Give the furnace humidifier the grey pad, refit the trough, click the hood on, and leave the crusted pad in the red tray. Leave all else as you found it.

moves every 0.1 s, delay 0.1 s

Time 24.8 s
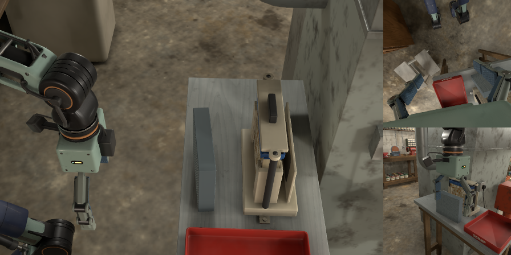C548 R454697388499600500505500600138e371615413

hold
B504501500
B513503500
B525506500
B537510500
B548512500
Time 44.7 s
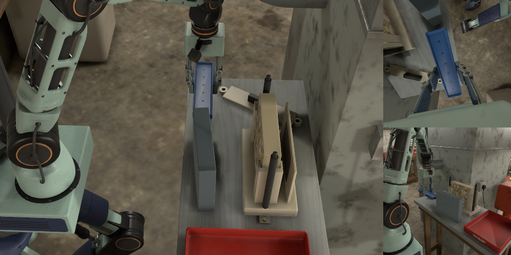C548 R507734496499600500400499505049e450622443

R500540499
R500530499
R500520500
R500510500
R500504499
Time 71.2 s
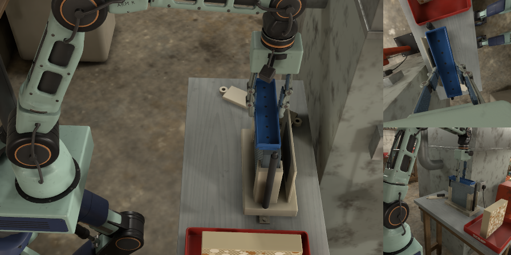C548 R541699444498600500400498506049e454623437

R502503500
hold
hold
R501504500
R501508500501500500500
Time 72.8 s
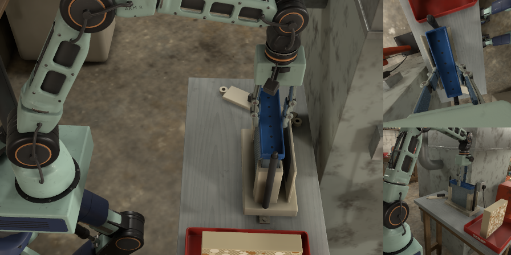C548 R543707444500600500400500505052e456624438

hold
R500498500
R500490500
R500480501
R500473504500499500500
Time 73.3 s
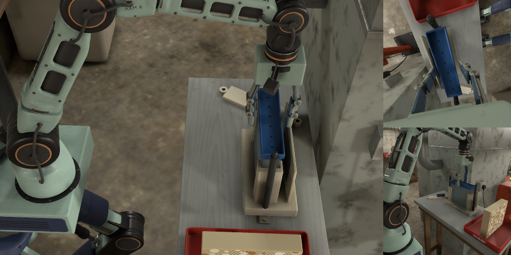C548 R543705445500600500400500505070e456624438

R501471510500496500500
R502481524500492500500
R502493538500488500500
R502499549500484500500
R502500553500482500500
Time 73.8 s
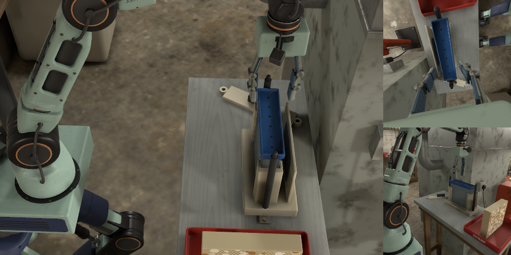C548 R544694455500600501400500494070e457625440

R503502555500482500500
R503506555500481500500
R503512553501479500500
R503520550501478500500
R503530543500477499500
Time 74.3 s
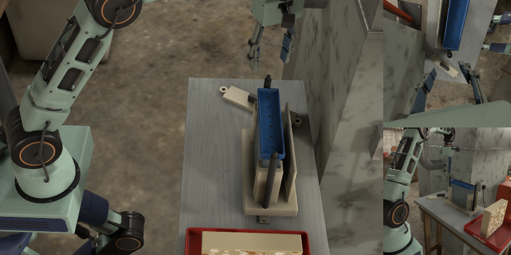C548 R545697484500600500409500458070e465631450

R502539537500475499500
R501547526501476500500
R501551516501479500500
R501552507501483499500
R500550503501487499500e505506504
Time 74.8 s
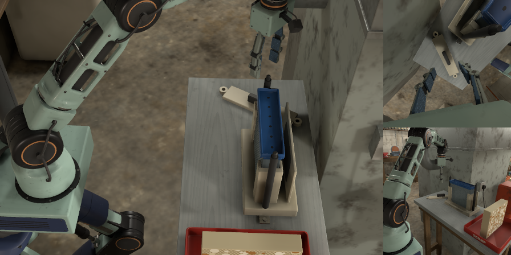C548 R547719502499600500436499423070e472639457

R500539500
R500525500500498499500
R500512499
R500504500
hold
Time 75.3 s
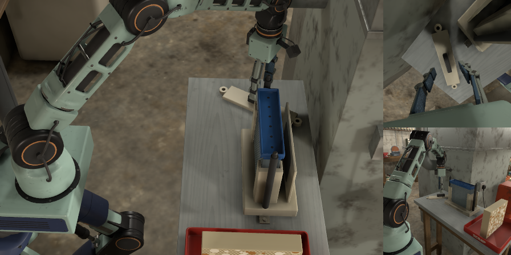C548 R547737502500600500446500416070e475642459

hold
R500505499500501500478
R500512499
R500520500
R500523500
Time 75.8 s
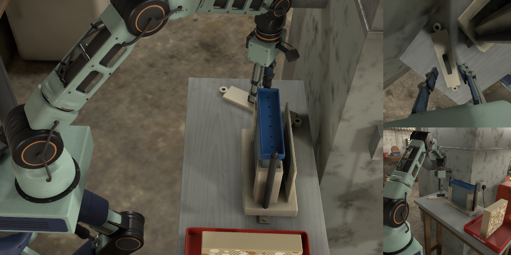C548 R547741502500600500445500416053e475643459

R500521499
R500515499
R500507500
hold
hold
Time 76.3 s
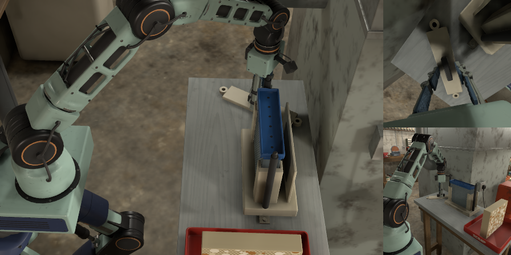C548 R547749502500600500445500416048e477645460

R500500500500500500460
R500500500500500500460
R500500500500500500460
R500500500500500500464
hold
hold
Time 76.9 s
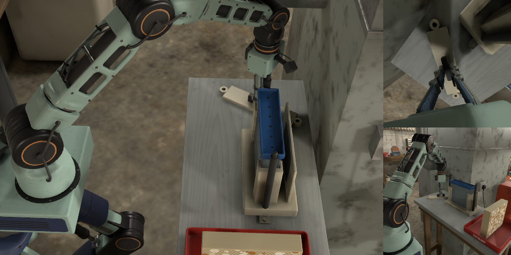C548 R547749502500600500445500416016e477645460

hold
hold
R500499500
R500491500
R500479500
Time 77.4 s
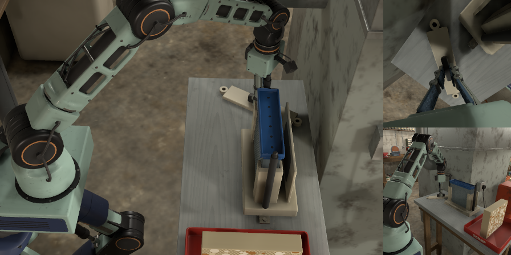C548 R547749502500600500445500416015e477645460

R500463500
R500451500
R499446500
R499446500
R500446499
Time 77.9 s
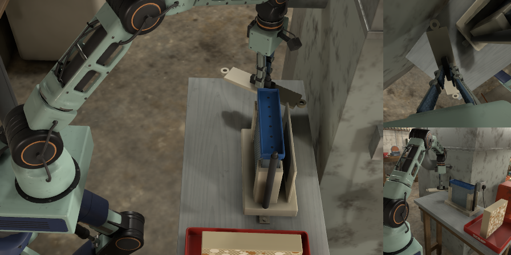C548 R547728502501600500445500416015e473640457

R500446498
R500446493500503501500
R500448487500506501500
R499454476500511500500
R498462465500517500500
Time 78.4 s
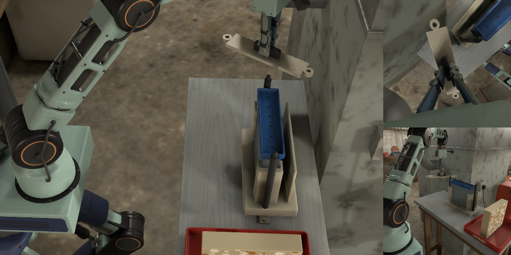C548 R547698499500600500442500419015e471637456

R498475455500522500500
R497488449499525501500
R497495447499526501500
R497498445499527500500
R497500445500527500500
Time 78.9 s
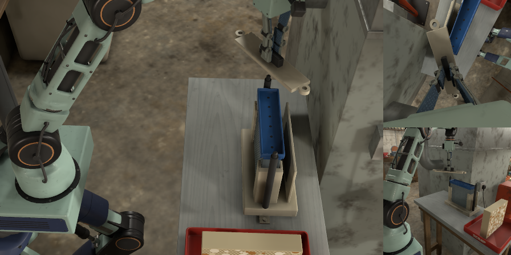C548 R545686475500600500413500450015e463629445

R497500446500526500500e487491487
R498500451499523500500e490494491
R498501460499520501500e494495492
R499507475499516501500e497497495
R500511489499511500500
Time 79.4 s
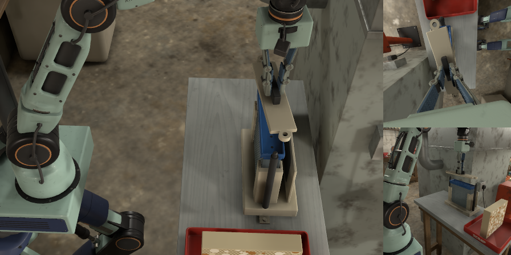C548 R543687447500600500400500494015e456624438

R500508497499506500500
hold
hold
hold
R500504500
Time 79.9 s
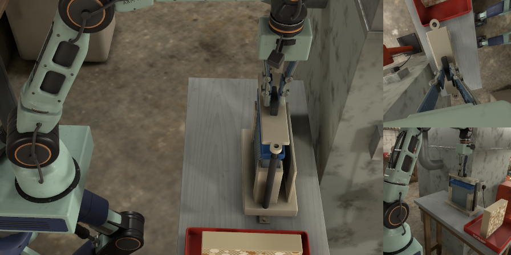C548 R543690444499600499400499505015e456624437

R500509500
R500512500501499500500
R500512500
R500511500500500499500
R500511500
